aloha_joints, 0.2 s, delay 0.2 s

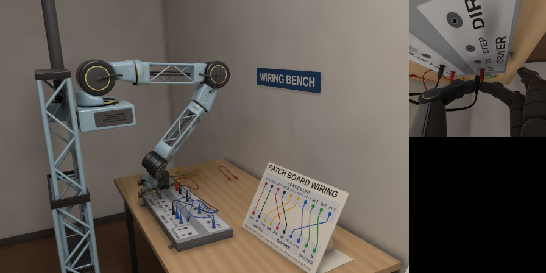R joints 1 88 -4 138 -50 -74 -135, 322 163 96, 24 69 -69, -95 32 0, 4, tips 0 -15 159, 30 94 176, 0 12 160, -30 94 176. Torso joints 824. Base. Camera -149 -1488 765, 39 89 -24, 91 -41 -5
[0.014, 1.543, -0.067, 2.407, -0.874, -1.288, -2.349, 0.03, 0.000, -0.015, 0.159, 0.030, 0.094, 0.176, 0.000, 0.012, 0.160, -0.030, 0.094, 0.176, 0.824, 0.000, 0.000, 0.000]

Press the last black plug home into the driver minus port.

[-0.002, 1.552, -0.064, 2.405, -0.827, -1.287, -2.372, 0.00, 0.000, -0.005, 0.153, 0.030, 0.093, 0.176, 0.000, -0.001, 0.152, -0.030, 0.094, 0.176, 0.824, 0.000, 0.000, 0.000]
